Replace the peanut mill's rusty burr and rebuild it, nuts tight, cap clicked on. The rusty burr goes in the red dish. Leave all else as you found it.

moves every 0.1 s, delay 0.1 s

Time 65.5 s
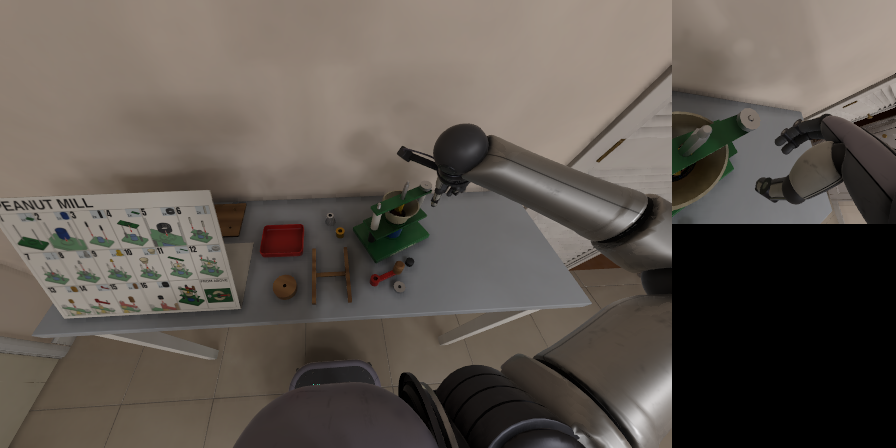C554 R561593340499600499580501561040t512512605i520565605m506565605r491534555e598555275 E496554

R488489532501528499500e456471531
R491493519
hold
hold
hold
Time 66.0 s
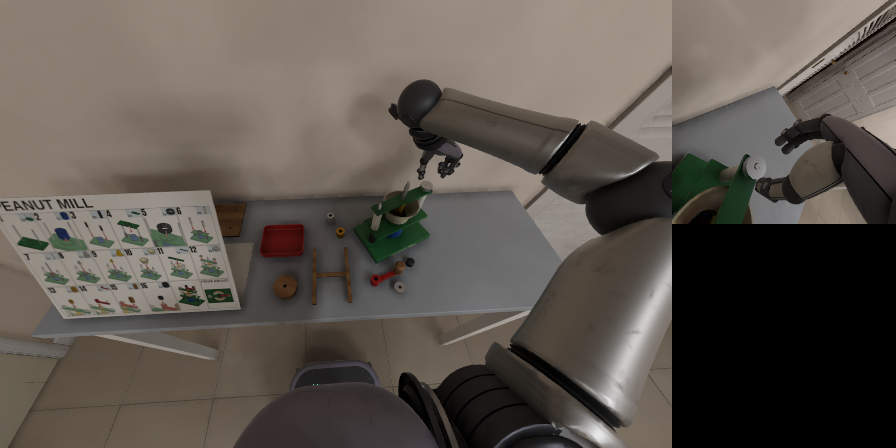C554 R557589352500600500598500522040t512512605i520565605m506565605r491534555e582543288 E496554

hold
R498511498e500500500
R497522498e499499500
R498528498
R498525498
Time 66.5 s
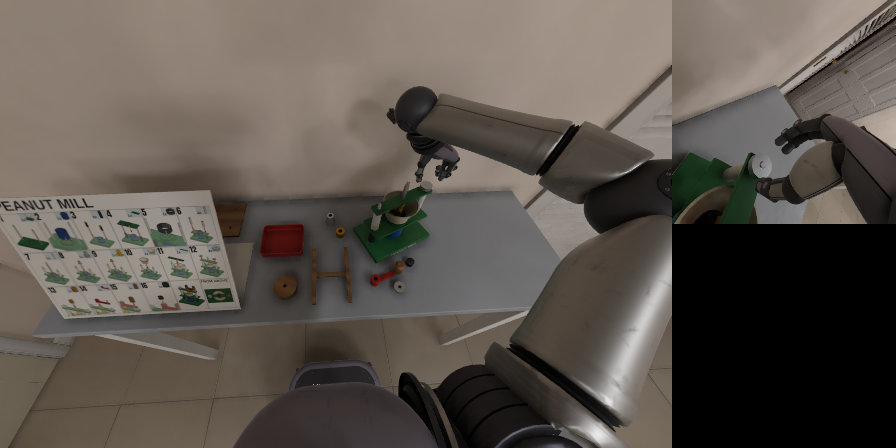C554 R557593352500600500598500522040t512512605i520565605m506565605r491534555e581543288 E496554

R499517499
hold
R499503499
hold
hold
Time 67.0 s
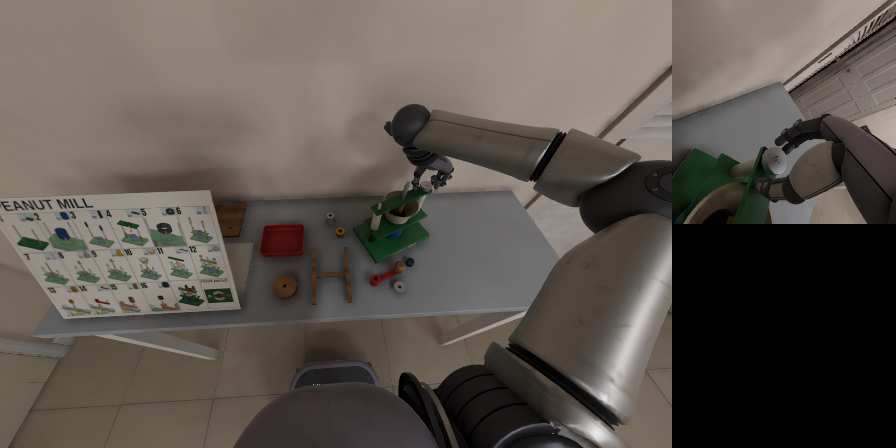C554 R557599352500600500598500522040t512512605i520565605m506565605r491534555e581544289 E496554

Rt500505500i500496500m500496500
Ri500495500m500495500
Rt500505500m500495500
Rt500505500i500496500m500495500
Rt500505500i500496500m500495500
Rt500505500i500496500m500495500
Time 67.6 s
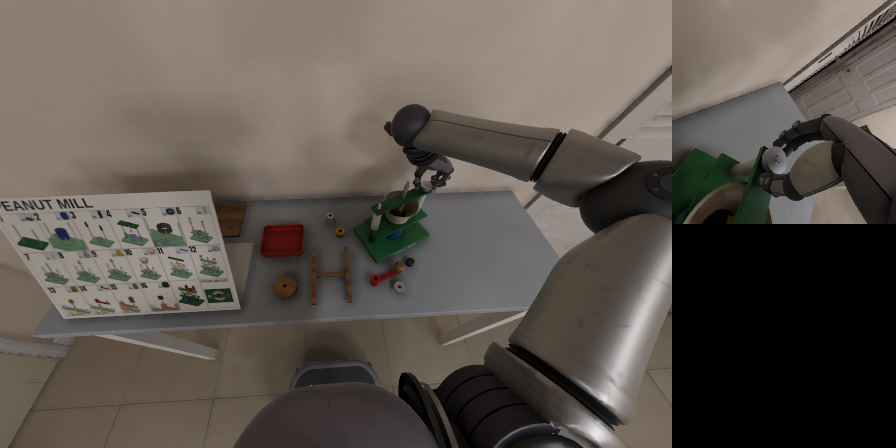C554 R557599352500600500598500522029t512519605i520560605m506560605r491534555e581544289 E496554

Rt500505500i499501500m499500500
Rt500501499i499500500m500499499
Rt501509498i499495499m500494498r500500499
Rt502518494i499489498m500488496r500500498
R499499499500498499500t502524491i499486496m499485494
R499499499500488499500m499486495r500500498
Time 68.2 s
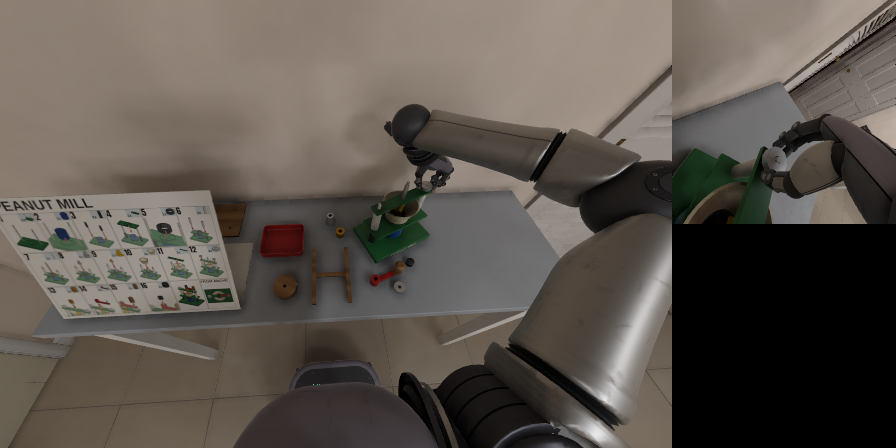C554 R557599352500600500598500522023t513523604i520558605m506558605r491534554e581544288 E496554

R499499498500477499500r500500498
R500499498500468500500i498489497r500500498
R500499498500462500500r500500498e527508477
R500499499500451500500
R500499500500439500500r500500498
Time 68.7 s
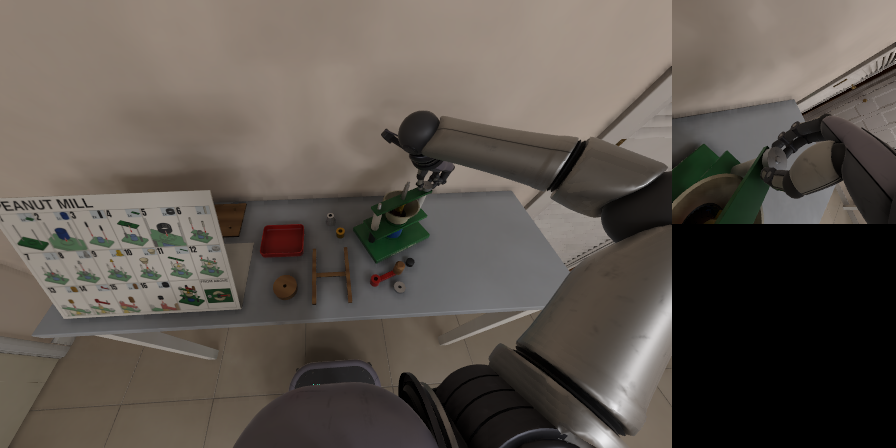C554 R557599352500600500590500544021t514524604i521557605m505557605r491534552e586544284 E496554

R500499500500429500500
R499499500500425500500t500523492r500501498
R499499500501424500500e529532466
R499499500501425500500
R499499501502428500500t499523491r500501499
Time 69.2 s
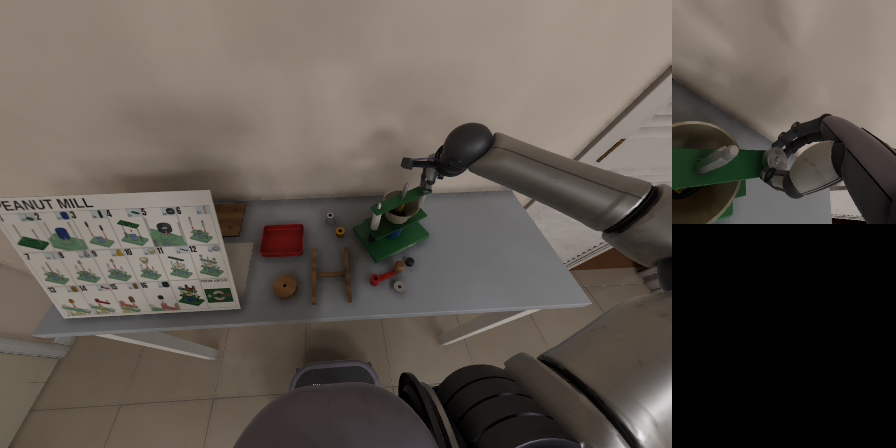C554 R557599352500600498516501599021t514523604i520556605m505557605r491534549e600553270 E496554

R499499501502433500500
R499499501502450500500
hold
hold
R498499501
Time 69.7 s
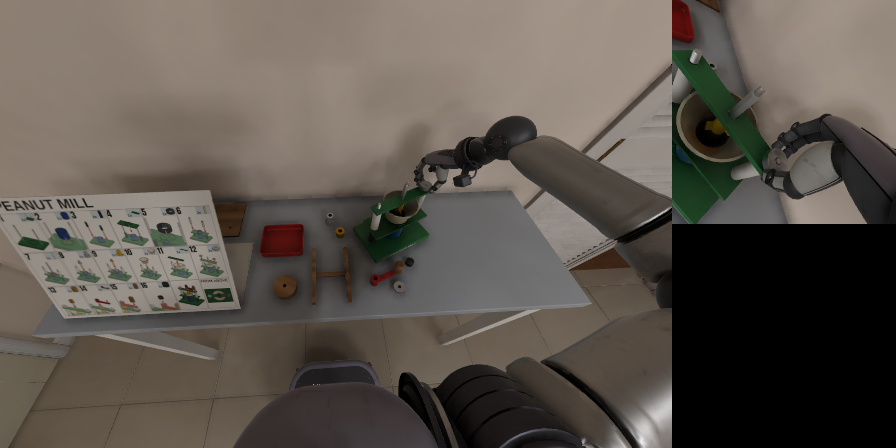C554 R557599352500600500441500580021t512523604i520556605m505557605r491535548e603558268 E496554

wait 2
Rt500520494i498492498m500490496r500501499
Rt500508498i499497499m500496499
Rt500499500i500501500m500501500r500499500
Rt500498500i500502500m500502500r500499501
Rt500498500i500504500m500504500
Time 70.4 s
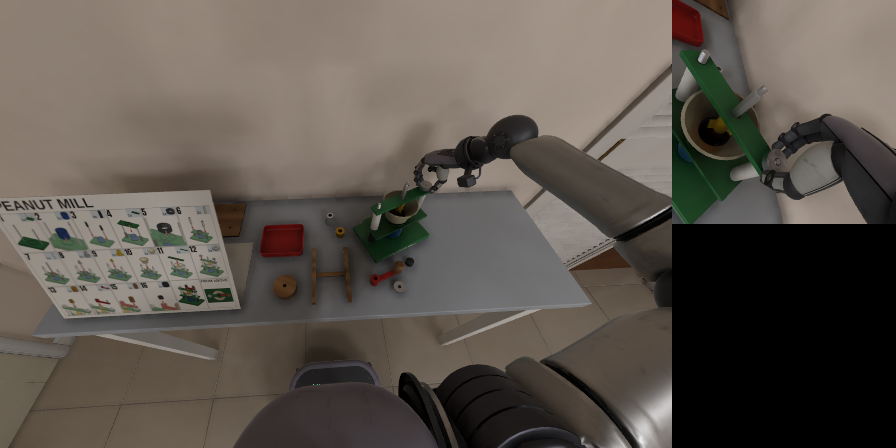C554 R557598353500600501438499578023t512521604i520556605m505557605r491536547e603558268 E496554

Rt500497500i500504500m500505500
Rt500494500i500506500m500506500r500499503
Rt500494500r500499505
Rt500497500
Ri500502501r500500504
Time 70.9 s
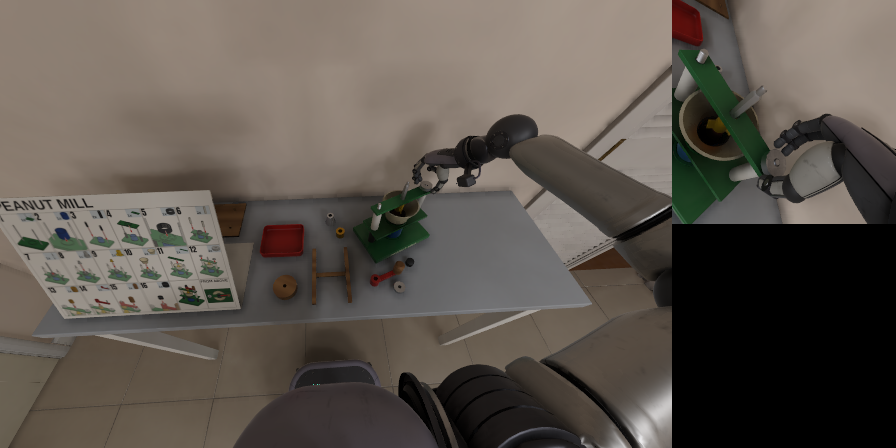C554 R557598353500600501438500578036t512515605i520563605m505564605r491534550e603558268 E496554

R499499500r500500503
R497499503i500501500
R495499507
R497499511
R501499515
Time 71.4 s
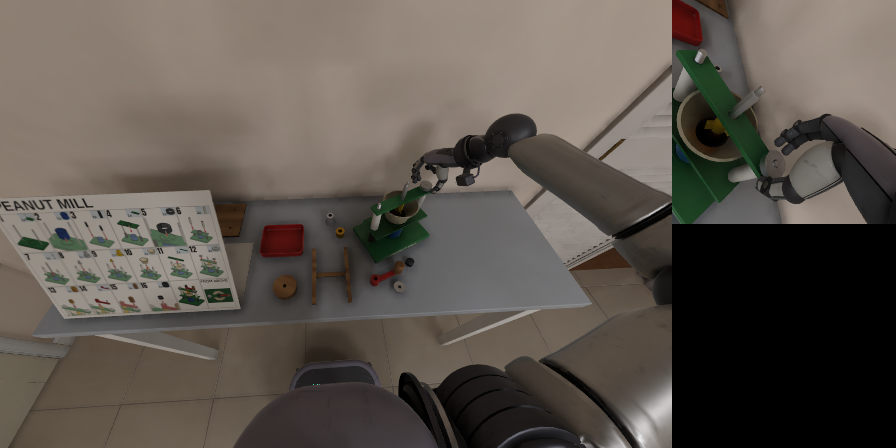C554 R556598353500600500438500578038t512514604i520565605m505564605r491534555e602558269 E496554

R500499518t500502500
R497499520
R489499518t499507500
R482499514t500509499
R477499504t502510499
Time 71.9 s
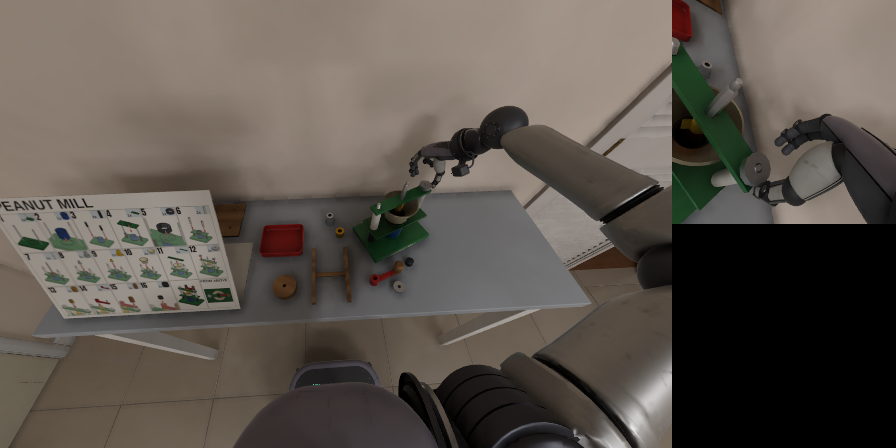C554 R556598360500600500438500578044t511508605i520565605m505564605r491534555e598556274 E496554

R476499494e498500503
R482498484t506506500
R490499478t507501501
R502499478t506498501
R511500482t503496501
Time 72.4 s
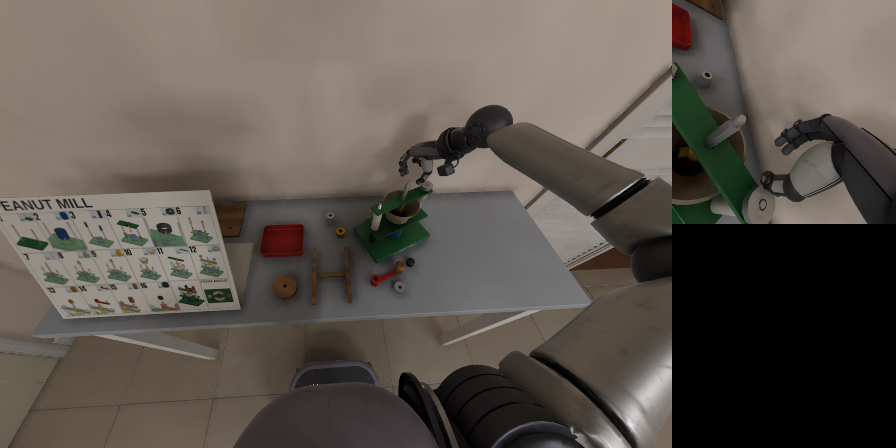C554 R549598358501600501437500578031t513521604i520565605m505564605r491534555e598555274 E496554

R516499490t501494501
R519500497t498493501
R518500505t495491501
R516500513t492492500
R508500519t491496500
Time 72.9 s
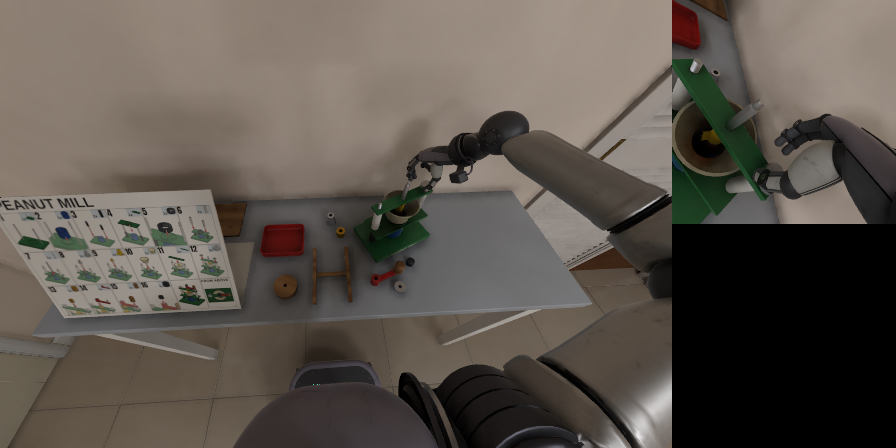C554 R554598354500600500438500578037t520515605i520565605m505564605r491534555e602557270 E496554

R499499522t490501499
R489499519t494504499
R482498513t497505499
R479499502t500505500
R478499493t503505500
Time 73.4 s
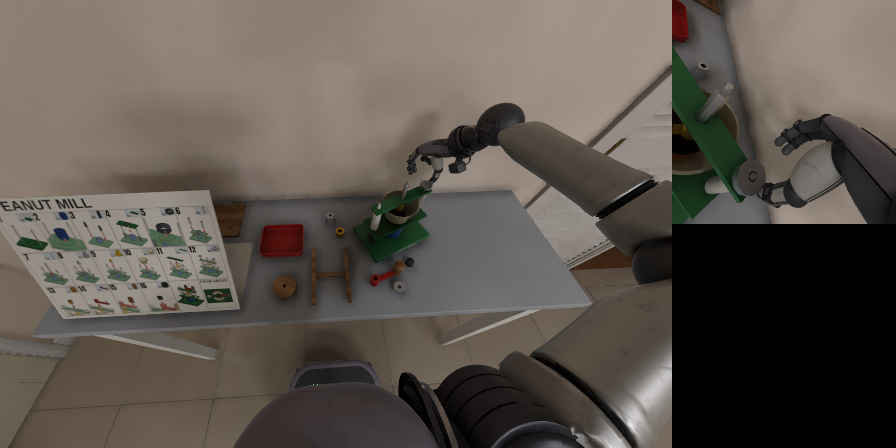C554 R554598361500600500438500578042t507510604i520565605m505564605r491534555e598555275 E496554

R484499484t505503501
R490499479t508501501
R501500477t509497502
R510500480t509493502
R518501487t506490502
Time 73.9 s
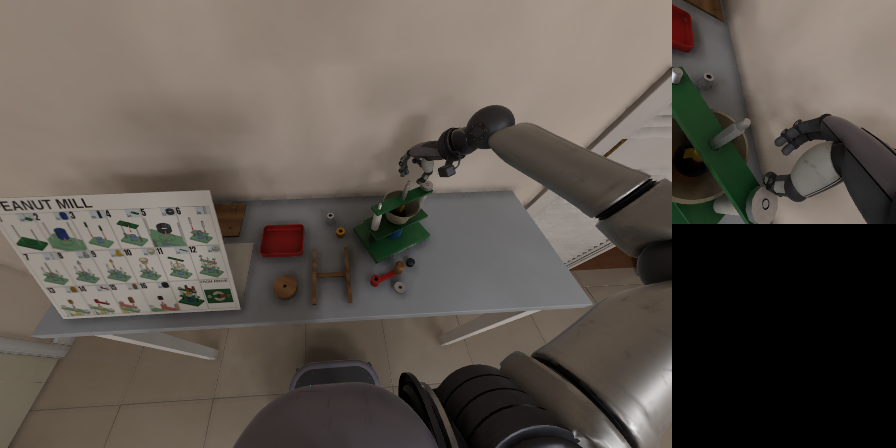C554 R549597357501600501437500578030t511522603i520565605m505564605r491534555e599554273 E496554

R521501495t502488501
R520501505t497489501
R515500512t494492500
R508499518t492496500
R499499520t492501499
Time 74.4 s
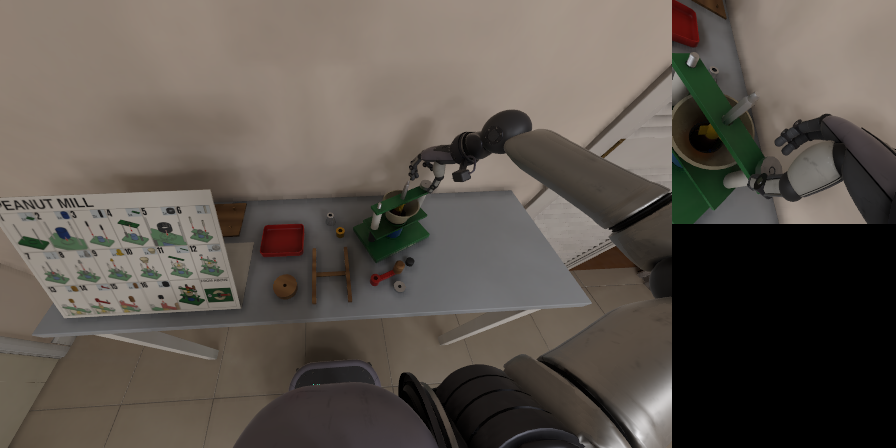C554 R556598356500600500438500578044t520508605i520565605m505564605r491534555e601556271 E496554

R490499518t494503499
R482499512t497506499e490497516
R478499503t500507500
R478499493t503508500
R483499484t506507501
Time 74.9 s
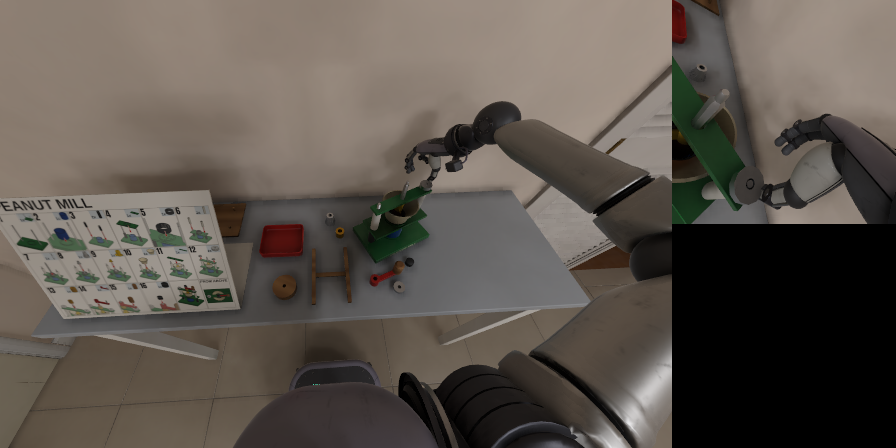C554 R553598361500600500438500578043t506510604i520565605m505564605r491534555e597554276 E496554

R490499478t509504501
R500499477t510499501
R510500479t509495501
R517501487t506492501
R521501495t502490501
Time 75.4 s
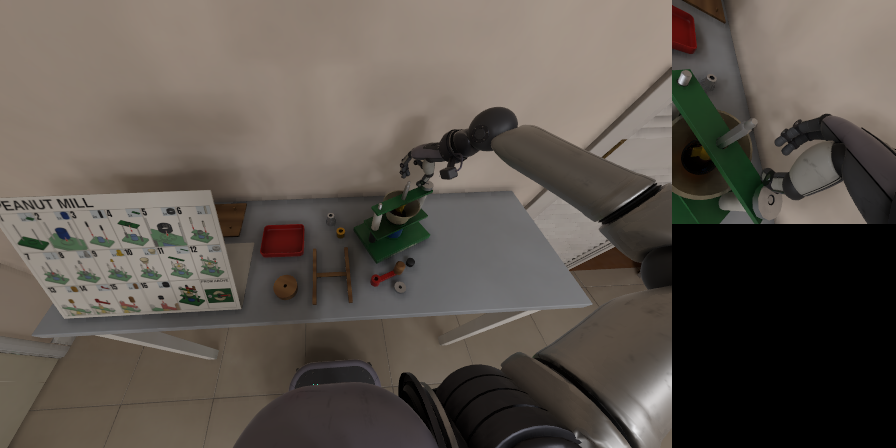C554 R550597356500600501437500578029t515523603i520565605m505564605r491534555e600555272 E496554

R520501504t497489501
R516500512t494490501
R509500518t491494501
R500500521t490499500
R490500519t491504500
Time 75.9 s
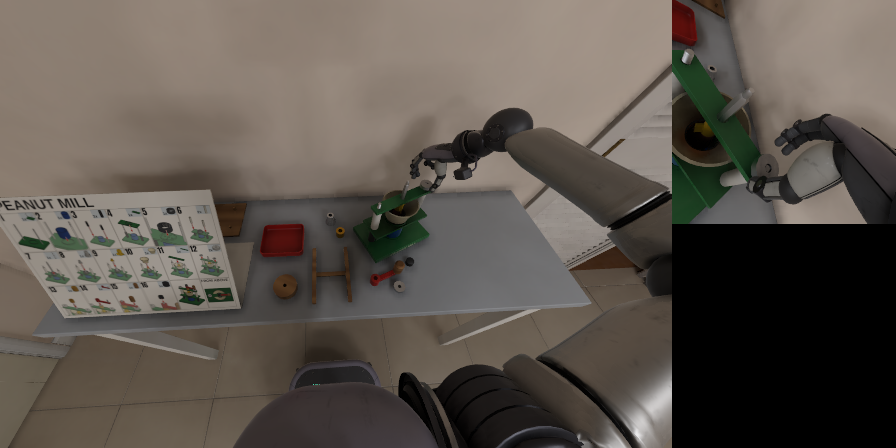C554 R556597357500600500438500578046t519506605i520565605m505564605r491534555e600556272 E496554

R482500513t495507500
R479499503t499509500
R478499493t502508500
R483499484t505507500
R490499478t508504500
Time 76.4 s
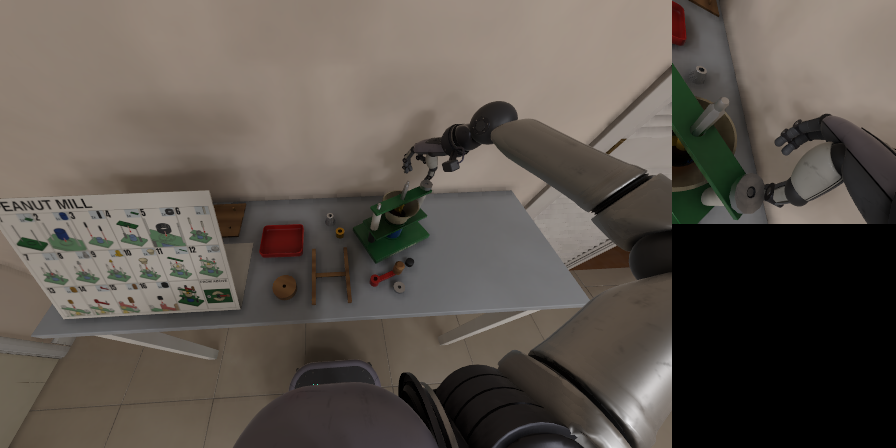C554 R551598361500600500437500578039t504513604i520565605m505564605r491534555e597554276 E496554

R501499477t510499501
R510500479t509495501
R518500487t506492501
R521501494t502489501
R520501496t498488501
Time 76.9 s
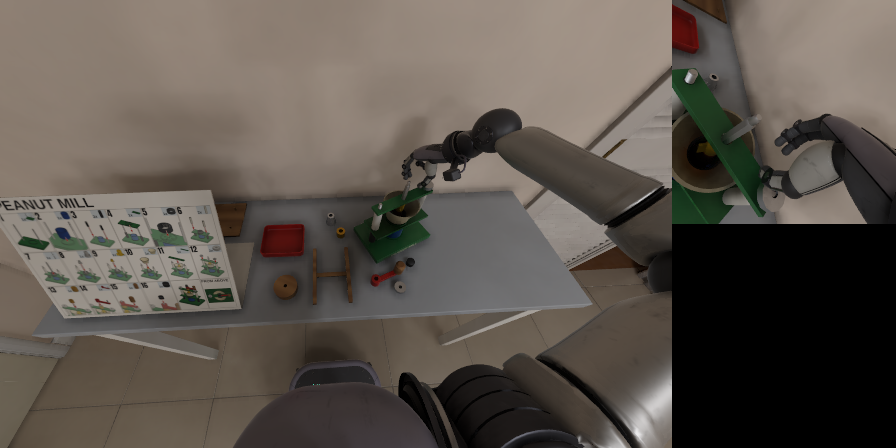C554 R551597355500600501437500578030t518522603i520565605m505564605r491534555e601555271 E496554

R516502494t494489501
R511501494t492494501
Rt494500500
Rt497503500
Rt499504500
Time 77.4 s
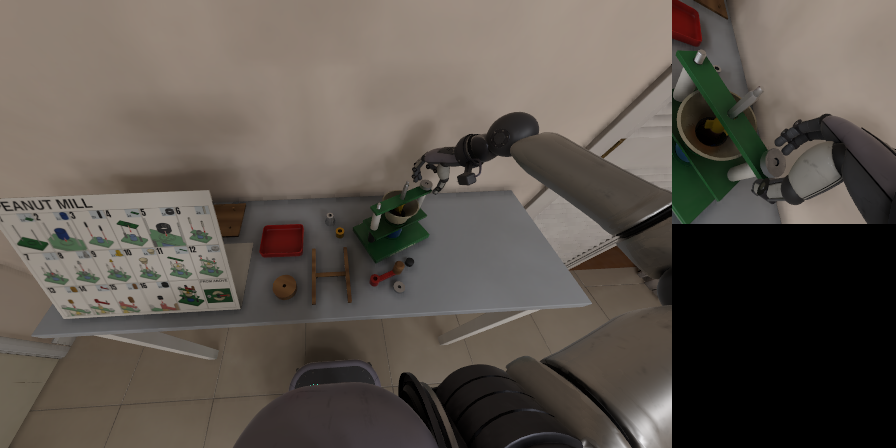C554 R557598353500600501438500578042t514510605i520565605m505564605r491534555e602557268 E496554

Rt500503500
hold
R499499500
R496499503
R494498507
R496499512e494498511
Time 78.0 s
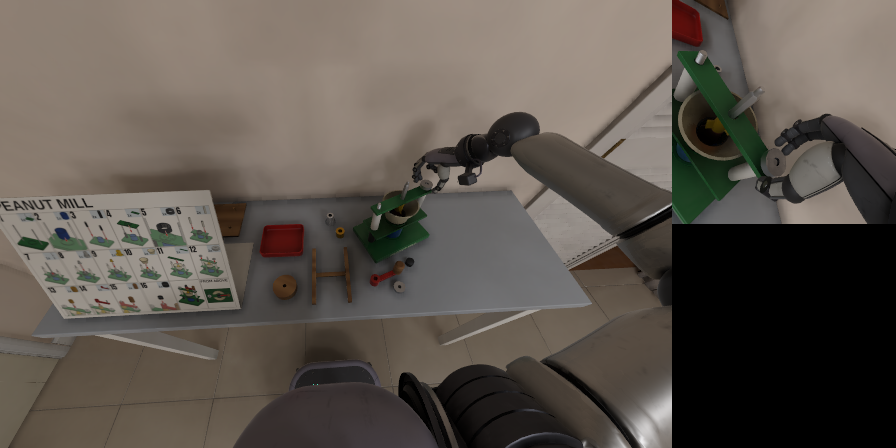C554 R557598353500600501438500578039t513513605i520565605m505564605r491534555e602557268 E496554

R500499516e493498513
R501499518e492498515
R497499520t500505500
R489499517500500500500
R482499513t501507499
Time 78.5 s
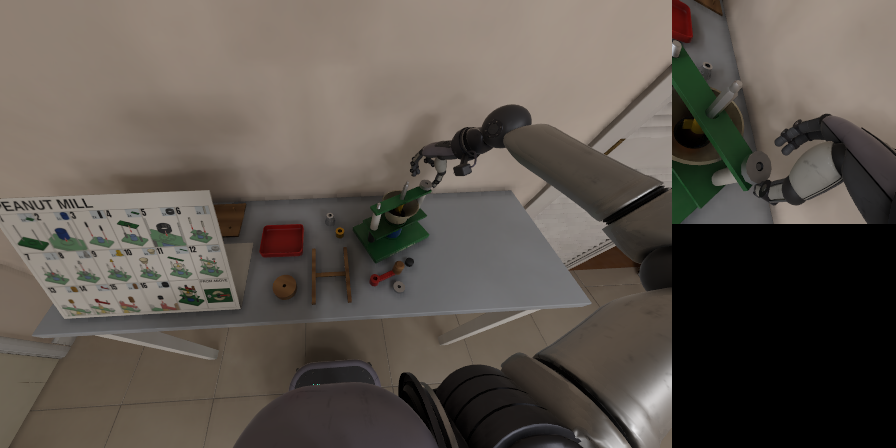C554 R556598359500600500438500578043t511509605i520565605m505564605r491534555e599556273 E496554

R477499504t502508499
R476499494t504508499
R482499484t506506500
R490499478t507502501
R501499478t507498501
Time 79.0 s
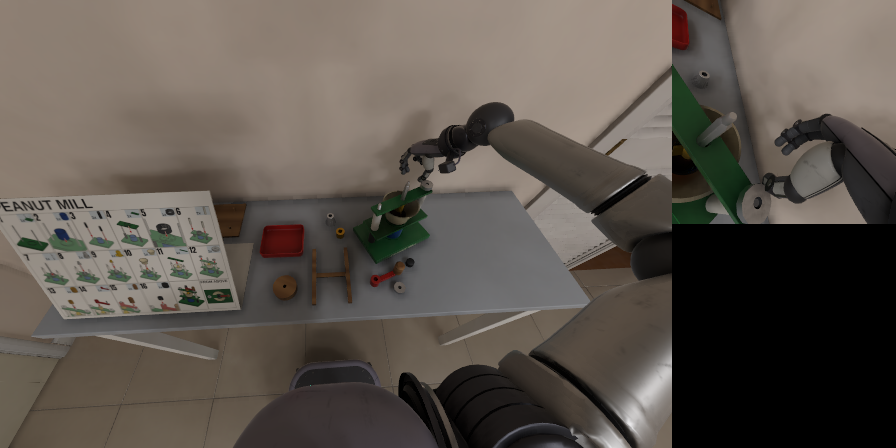C554 R550597359501600500437500578031t510521603i520565605m505564605r491534555e597554275 E496554

R511500481t504495501
R517500489t501493501
R520500496t498491501
R518499505t496492501
R515499513t493493500
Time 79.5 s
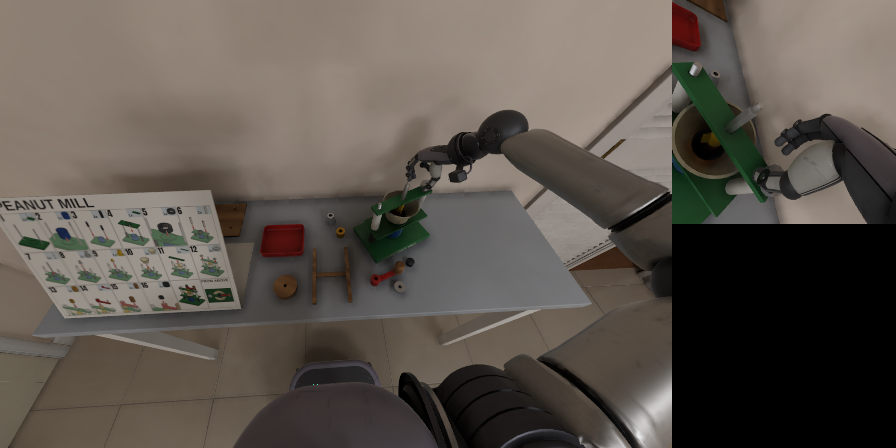C554 R554597354500600500438500578036t521516604i520565605m505564605r491534555e601556271 E496554

R508500519t491497500
R500500521t490502500
R489499518t493505500
R482498512t497506500
R478499503t500505499
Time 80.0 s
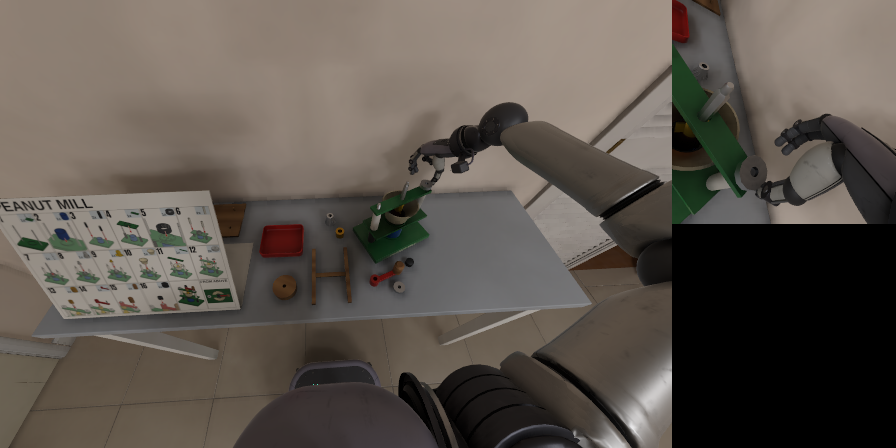C554 R555597360500600500438500578042t508510605i520565605m505564605r491534555e598555274 E496554

R478499493t503505500
R483499485t505503500
R491499478t508501501
R501500477t509497501e512509484
R510500479t508493501
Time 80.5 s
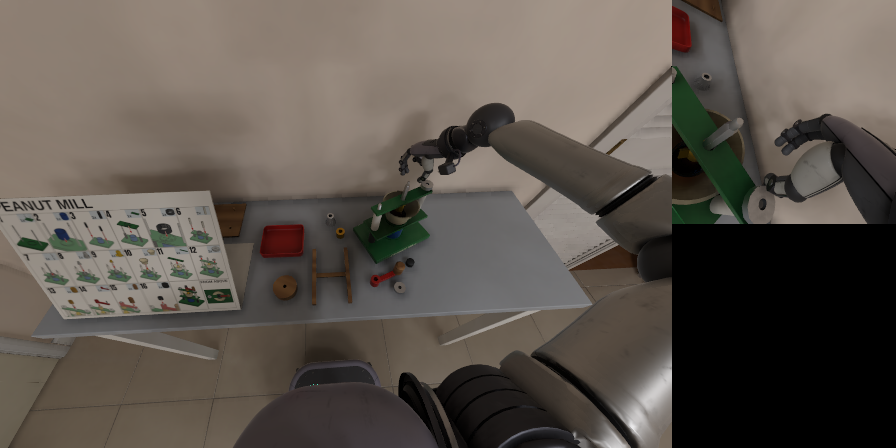C554 R549597358500600500437500578030t509522603i520565605m505564605r491534555e598553274 E496554

R518501487t505490501
R521501494t501489501
R520501496t497489501
R516501495t494491501
R509500494t494496500
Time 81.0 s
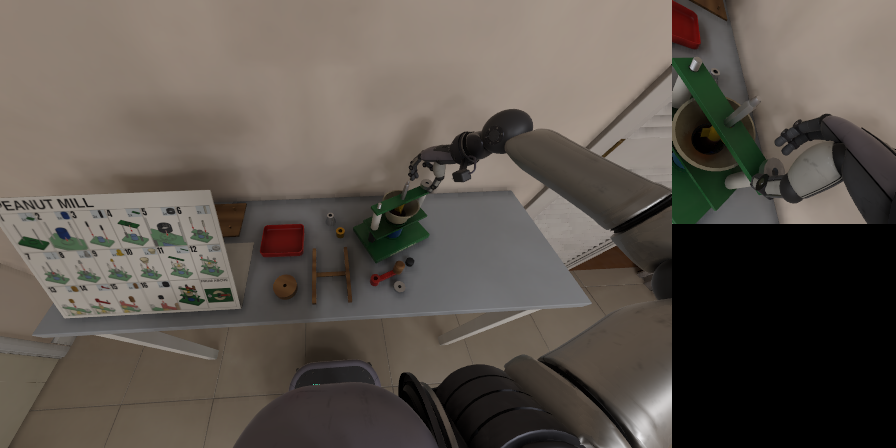C554 R555597354500600500438500578041t517511605i520565605m505564605r491534555e601556270 E496554

Rt496502500
Rt498505500
hold
hold
hold
Rt500504500i500497500m500496500
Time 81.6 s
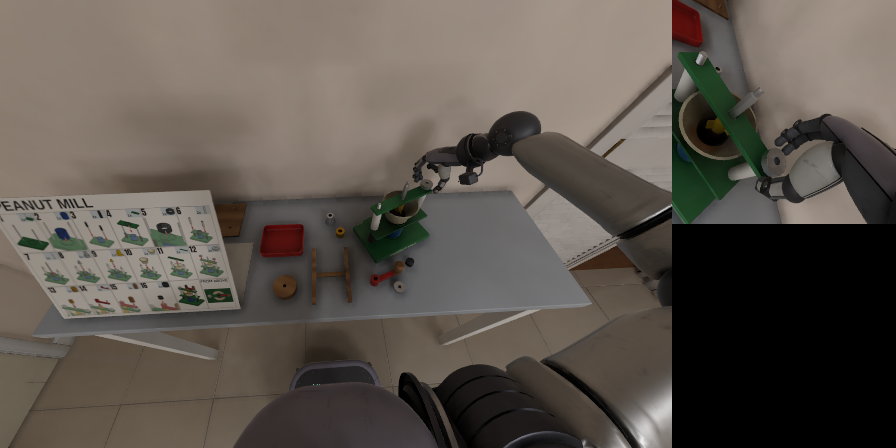C554 R557597353500600500438500578038t512514605i520565605m505564605r491534555e602557268 E496554

Rt500505500i500495500m500495500
Rt500505500m500495500
Rt500505500i500496500m500495500
Rt500505500i500496500m500495500
Rt500506500i500496500m500495500
Rt500500499i500496500m500499499
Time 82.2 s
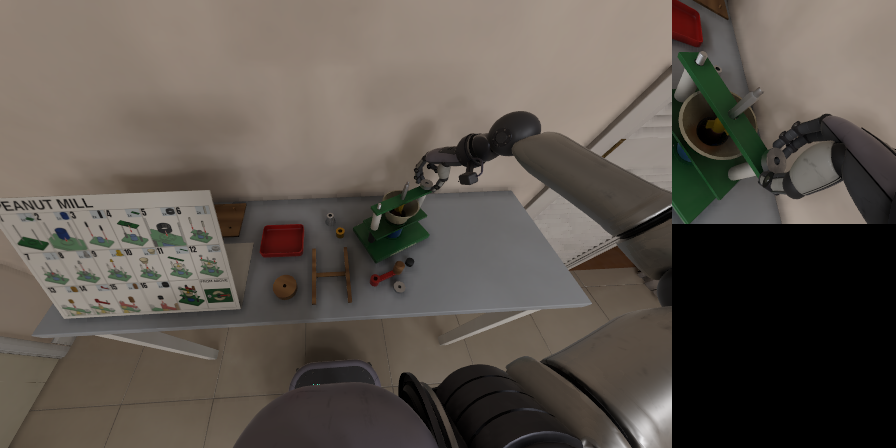C554 R557597353500600500438500578026t513519605i520559605m505557605r491534555e602557268 E496554

Rt500503499i499500500m500499499
Rt501509497i499498499m500496498
Rt501517496i499495499m500493498r500500498
R499499499500497500500t502520495i499492498m500491497
R499499500499480500500r500500498
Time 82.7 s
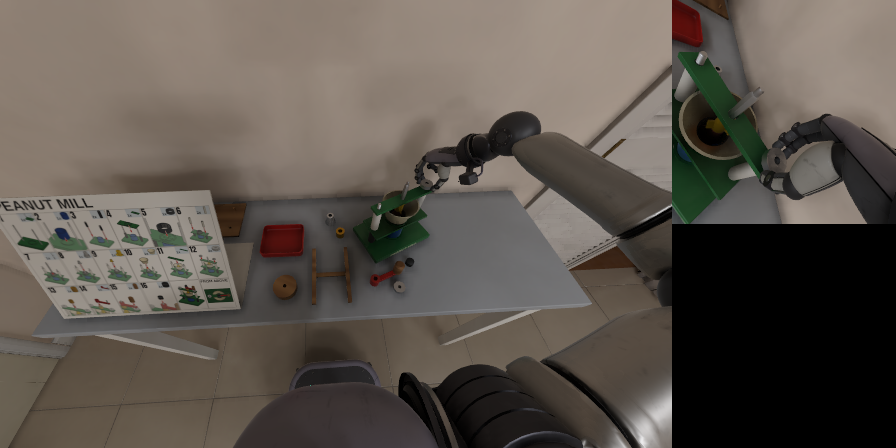C554 R557597353500600500438500578023t513521604i520557605m505556605r491534555e602557268 E496554

R499499500499459500500t501517495i499492498r500500498
R499499500499441500500t501515496r500500498
R498499500500432501500t501516495r500500498
R498497499501444502500i499491498r500500498
R498494499501464502500r500500498
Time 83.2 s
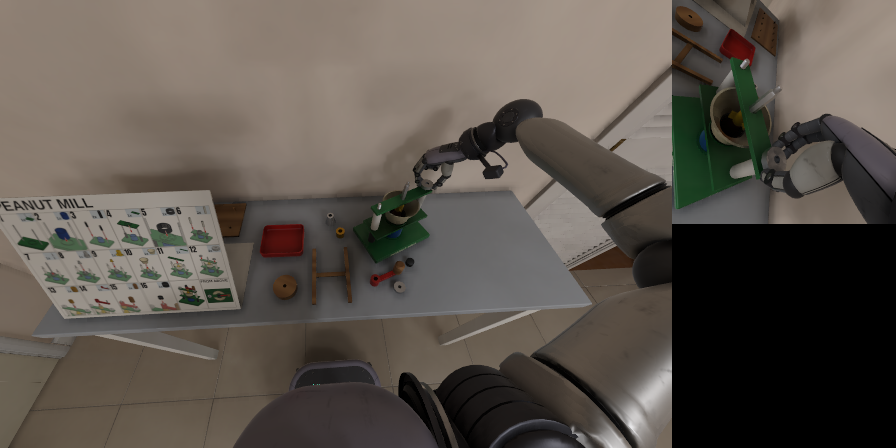C554 R558597352501600498407502538022t513522604i520557605m505556605r491534551e598556276 E496554

Rr500500498e492502511
R498495499501494500500t501515496i499492498r500501498
R498497499t500511497i499494498m500494498r500501498
hold
Rr500501499
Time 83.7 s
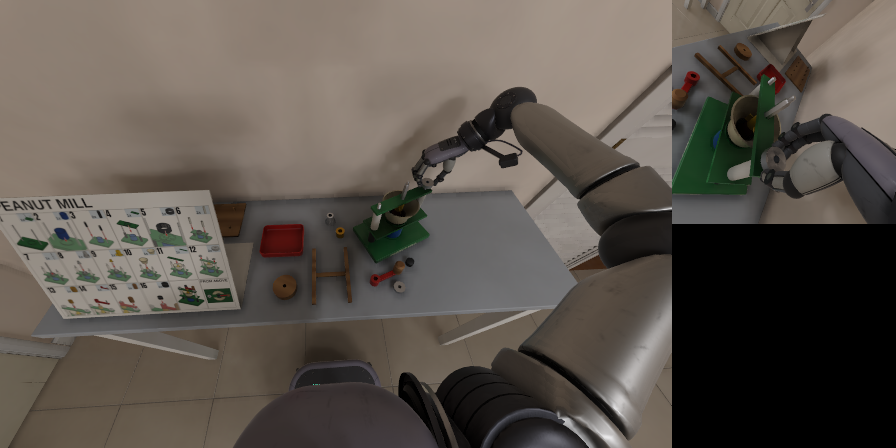C554 R557596353500600500400500507022t513522604i520557605m505556605r491535548e593556282 E496554

Rt501512497r500501499
hold
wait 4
R499498498
hold
hold
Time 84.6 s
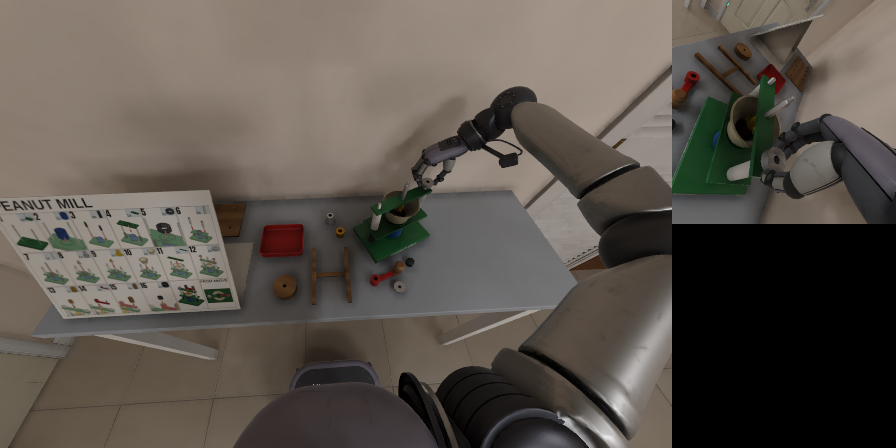C554 R557596352500600500400500507022t512522604i520557605m505556605r491536547e594556281 E496554

hold
R499492499
R501487497
R507488486500498500500
R515498473500497500500
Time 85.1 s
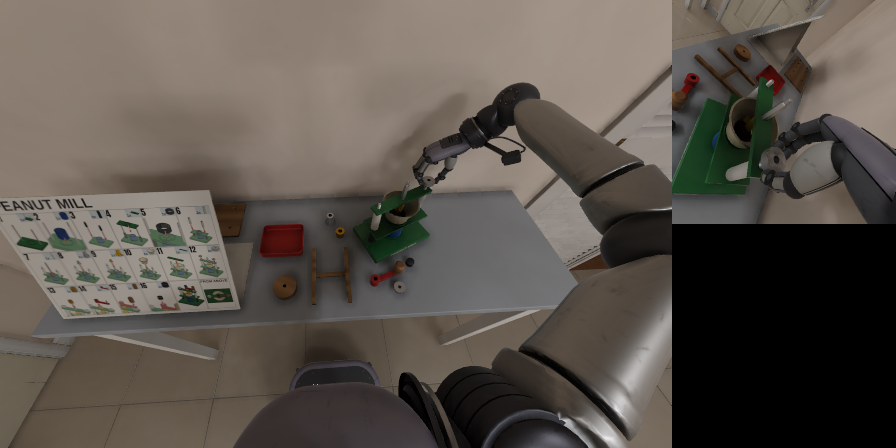C554 R557594352500600500400500507022t512522604i520557605m505555605r491536547e594556281 E496554

R523516462500495500500
R527532456500493500500
R527545454500492500500
R526552455500492500500t501513497
R524556457499492500500t502515496i499493498m500494498
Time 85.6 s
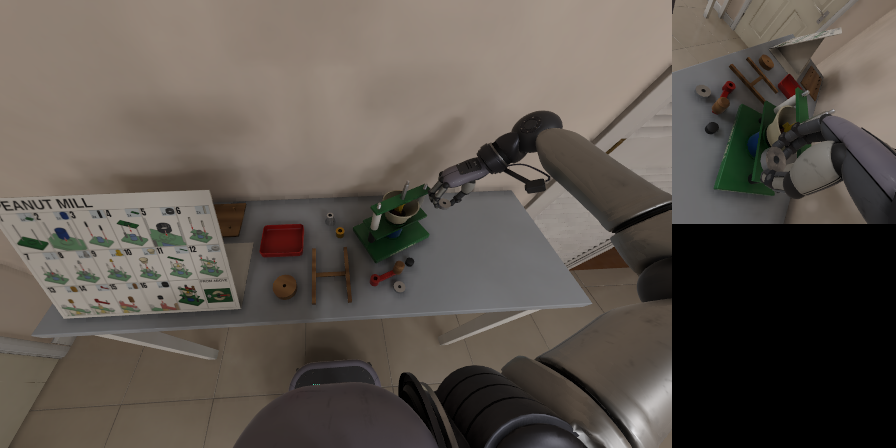C554 R567603338500600500400500500022t512522604i520557605m505555605r491536547e602561270 E496554

R523558459499492500500t502516496i499492498m500493498
R522560461499492500500t501514496m500494498
R520560465500492500500t501511497i499494498m500495498
R516556471500494500500
R511549479500495500500t501512497
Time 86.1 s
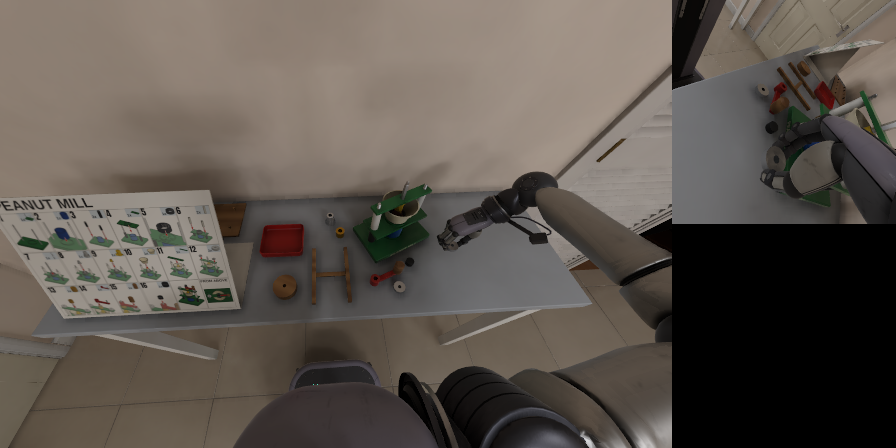C554 R575624324500600500401500490021t513522604i520557605m505555605r491536547e608570258 E496554

R506537488t501513497
R503525494t501512497i500494499m500495499
R500514498
hold
hold
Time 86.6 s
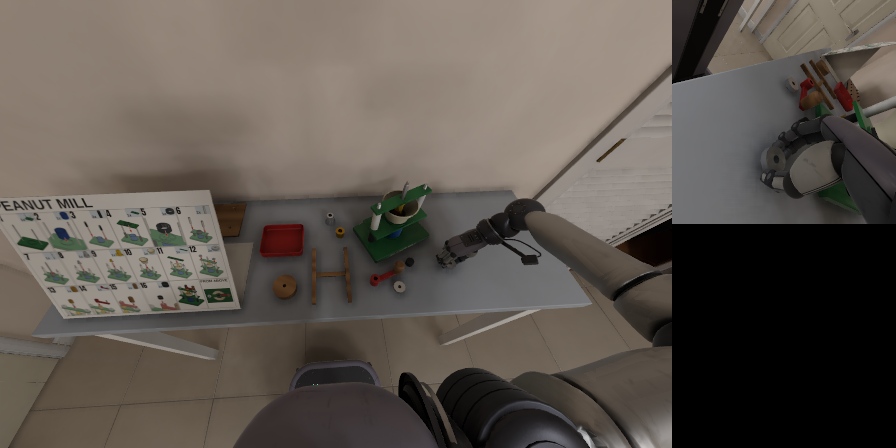C554 R578639319500600500401500486022t513522604i520557605m505556606r491536547e608572256 E496554

hold
hold
hold
hold
R499499501
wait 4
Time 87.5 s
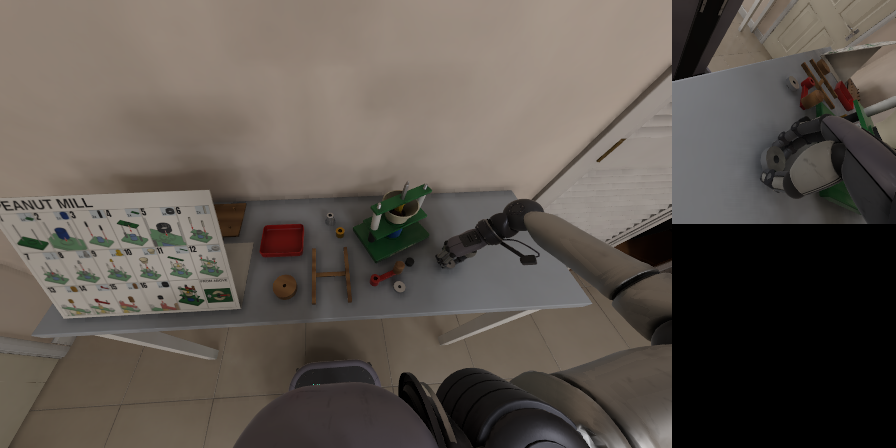C554 R578639319500600500401500486022t513522604i521557605m505555606r491536547e608572256 E496554

Rt500506499i499497499m500497499
Rt499500500i500499500m500499500
Rt500498500i500502500m500502500
Rt500498500i500503500m500503500
Rt500497500i500504500m500504500
Rt500493500i500508500m500509500r500499502
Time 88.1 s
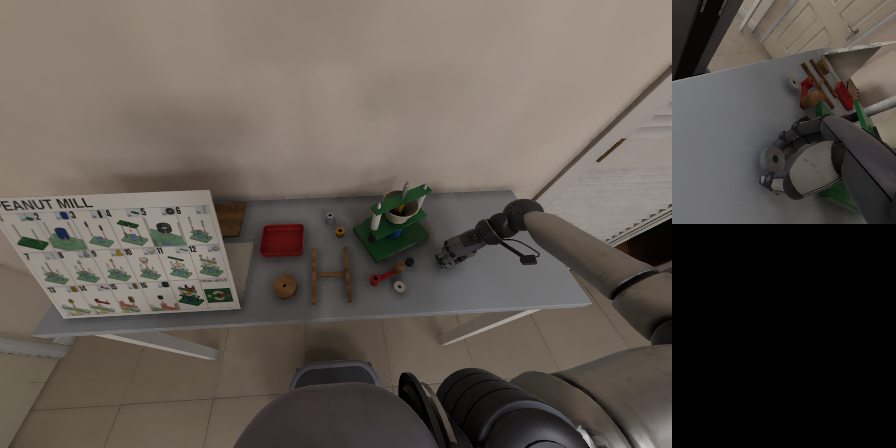C554 R578639319500600500401500486027t512520605i520560605m505558606r491536547e608572256 E496554

Ri500505500r500499504
Rr500499504
Rr500499505
Rr500499504
R499496500r500499504
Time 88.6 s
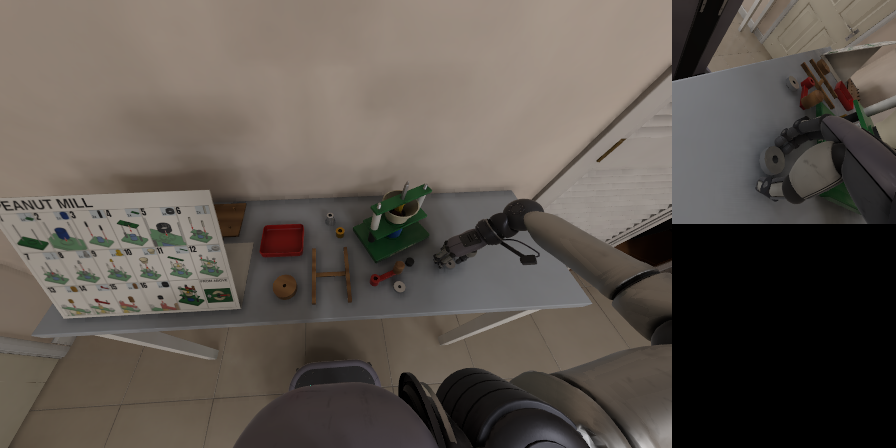C554 R578639319500600500401500486040t512513605i521565605m505566606r492534552e608572256 E496554

R499491500
R498478504500504500500
R495462510500510500500
R490448517500519500500
R484440525500527500500
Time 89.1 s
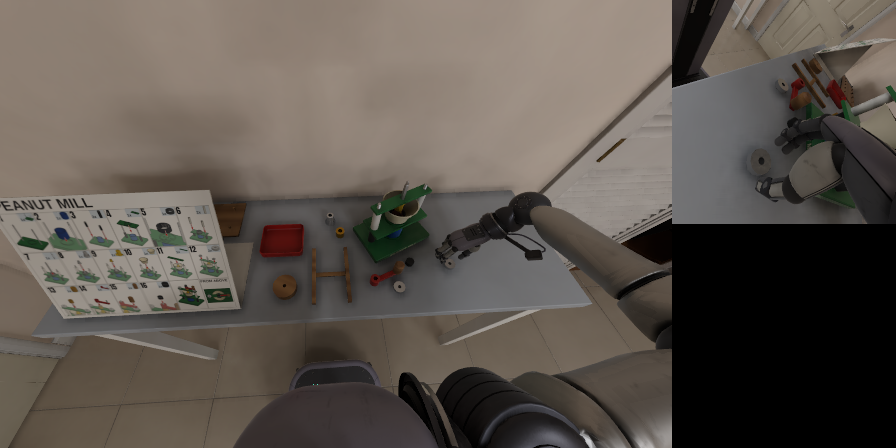C554 R578632321500600500400500491040t512513605i521565605m505566606r492534555e608572255 E496554

R480438530500534500500
R476439534500538500500
R473440535500540500500
R469441535500540500500
R465443534500540500500
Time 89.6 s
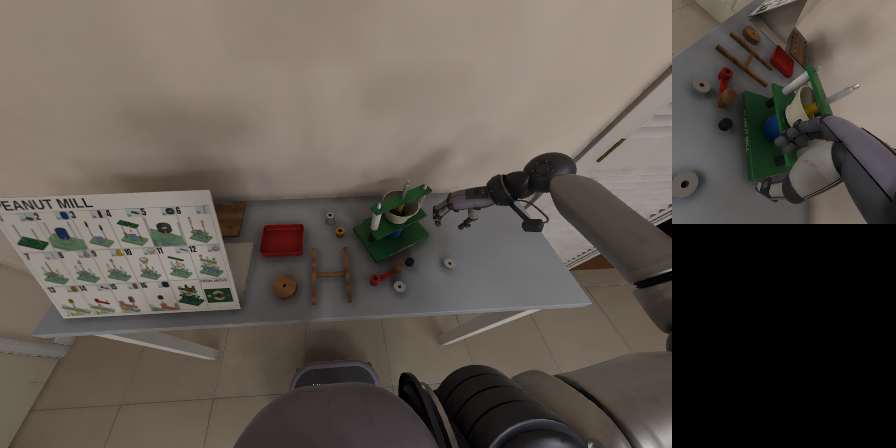C554 R570608333500600499407501537040t512513605i521565605m505566606r492534555e608569255 E496554

R460445533501540500500
R454449529501541501500e490477523
R447453523501541501500
R446463514501535501500
R450475505501524501500
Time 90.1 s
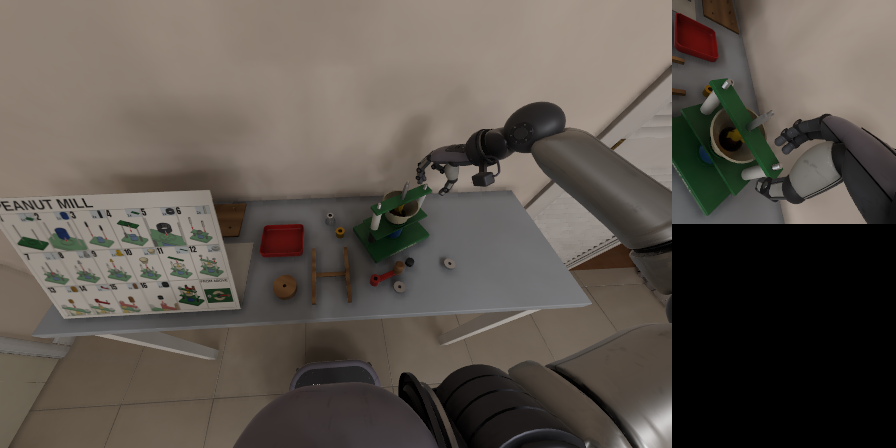C554 R553588344501600499439501579040t512513605i521565605m505566606r492534555e605561263 E496554

R462486499501514501500
R477493497
hold
R496499498500501500500
hold
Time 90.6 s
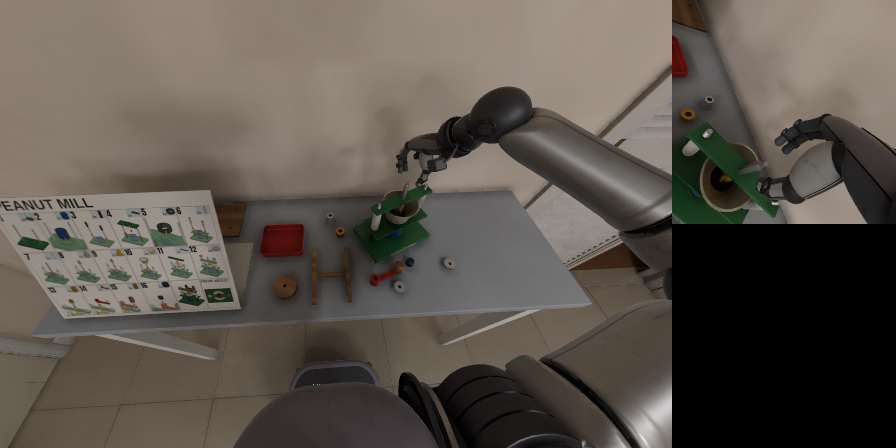C554 R542584345500600500453500588040t512513605i521565605m505566606r492534555e601554269 E496554

hold
hold
R499513499
R499526499
R499539499
R498542499
